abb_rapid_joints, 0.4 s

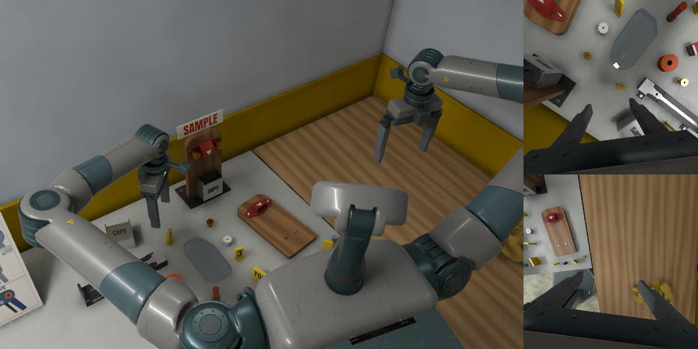R joints -13 126 23 118 -56 80 -144, 448 -403 310, 0 0 -100, 0 -100 0, 128. L joints 95 37 -99 94 -87 83 -63, 646 209 91, 0 0 -100, -87 50 0, 86. Torso joints 647. Base. Camera -397 372 1239, 66 -30 -69, -37 -93 5
T_ROB_R: MoveAbsJ [-12.7,126.0,22.9,117.8,-55.5,79.8,-144.0], vmax, fine, tool0;
T_ROB_R: g_MoveTo 128.0;
T_ROB_L: MoveAbsJ [94.8,37.1,-99.1,94.3,-86.7,83.1,-63.3], vmax, fine, tool0;
T_ROB_L: g_MoveTo 86.3;
Set_torso [647.2];
Set_base [0.0,0.0,0.0];

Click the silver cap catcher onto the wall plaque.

T_ROB_R: MoveAbsJ [-12.7,126.0,22.9,117.7,-55.5,79.9,-144.0], vmax, fine, tool0;
T_ROB_L: MoveAbsJ [94.4,45.4,-99.1,91.4,-86.9,83.6,-120.7], vmax, fine, tool0;
